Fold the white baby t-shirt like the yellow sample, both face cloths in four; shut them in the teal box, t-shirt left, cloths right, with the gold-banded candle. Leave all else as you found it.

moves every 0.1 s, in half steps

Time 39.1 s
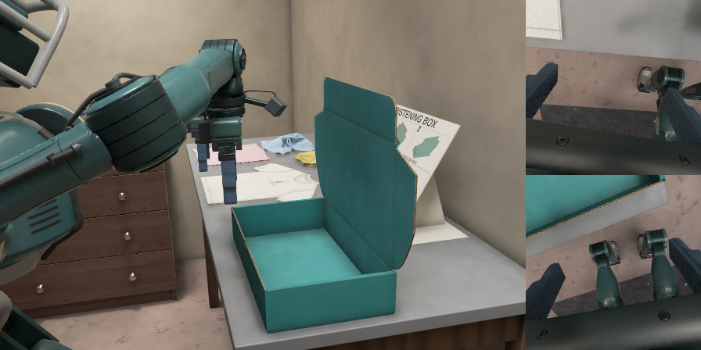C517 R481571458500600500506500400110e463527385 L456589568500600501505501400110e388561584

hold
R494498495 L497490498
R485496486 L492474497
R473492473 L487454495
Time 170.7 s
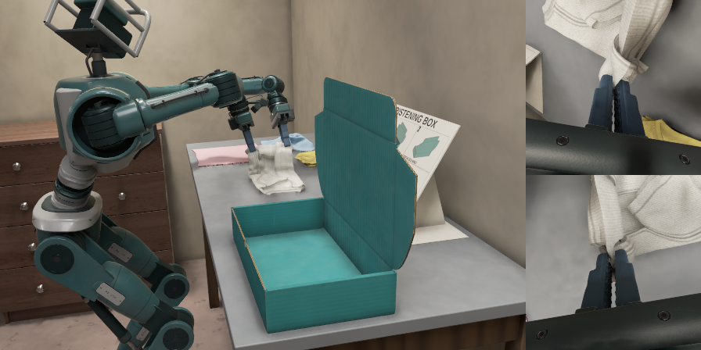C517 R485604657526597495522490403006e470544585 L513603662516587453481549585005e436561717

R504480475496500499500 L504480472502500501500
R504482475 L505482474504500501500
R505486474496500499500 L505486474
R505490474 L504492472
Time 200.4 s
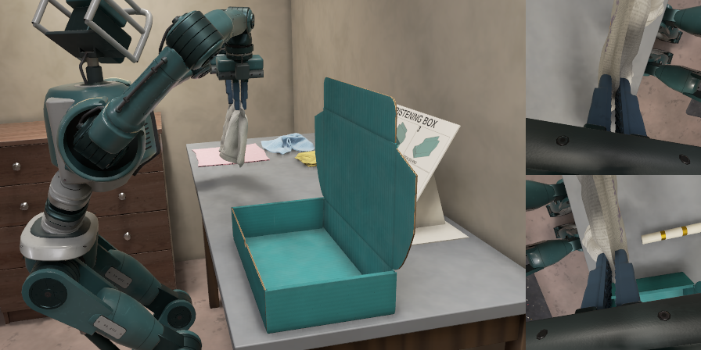C517 R481556574495598517597501522006e467510492 L476556599503599483403499478006e444533669

B501460501
B501459501
B501458501
B501458501
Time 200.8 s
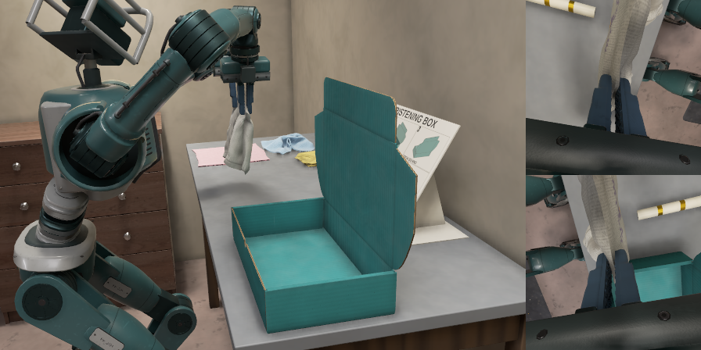C517 R485556558495598517597501523006e471510475 L479556583503599483403499477006e448533653

B501458501
B501459501
B501459501
B501460501
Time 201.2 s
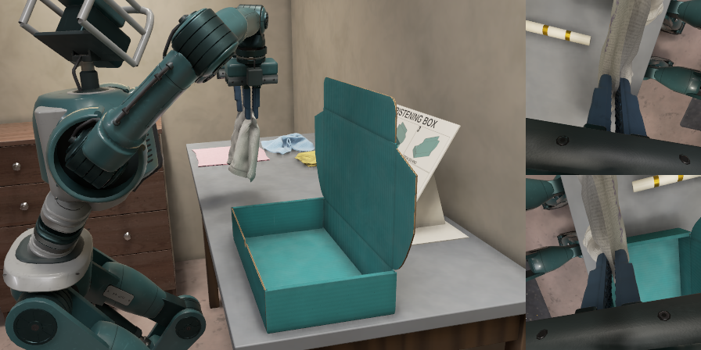C517 R489556541495598517597501523006e475510459 L483556566503599483403499477006e451533636

B501461501
B500462501
B500463501
B501465501
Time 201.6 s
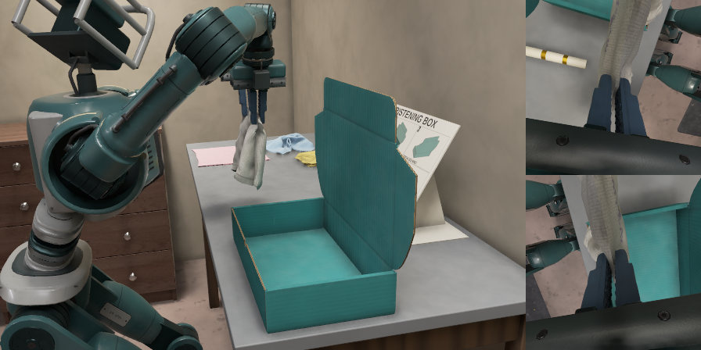C517 R493556526495598517597501523006e479510443 L487556551503599483403499477006e455533621

B501467501
B501468501
B500470501
B501473501
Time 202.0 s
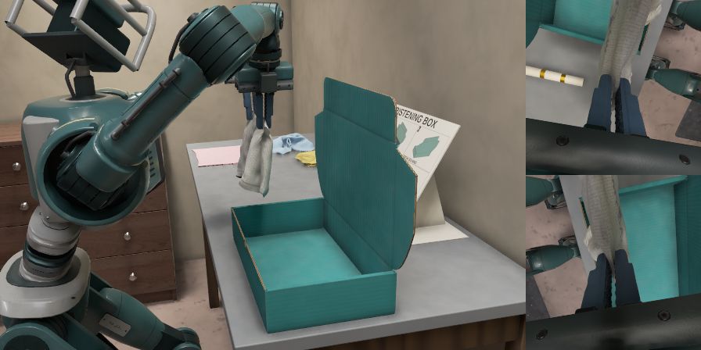C517 R496556513495598517597501523006e482510431 L490556538503599484403499477006e458533608

B501475501
B501477501
B500480500
B500483500
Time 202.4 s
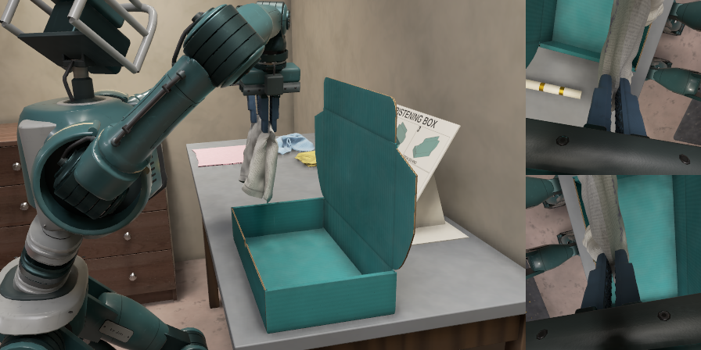C517 R498556504495598517597501524006e485510421 L492556529503599484403499476006e460533599

B500486500
B500488501
B500491500
B500494500
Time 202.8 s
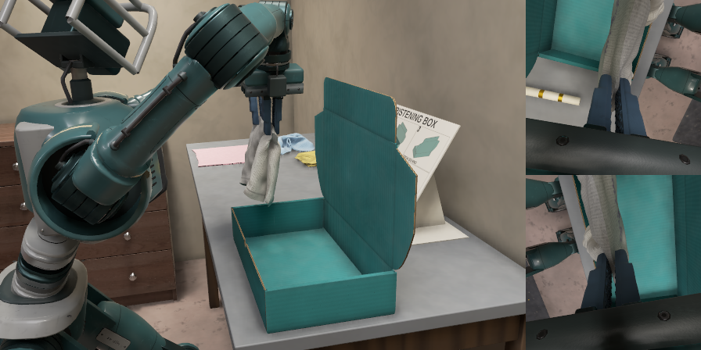C517 R499556499495598517597501524006e486510416 L493556524503599484403499476006e461533594

hold
hold
hold
hold
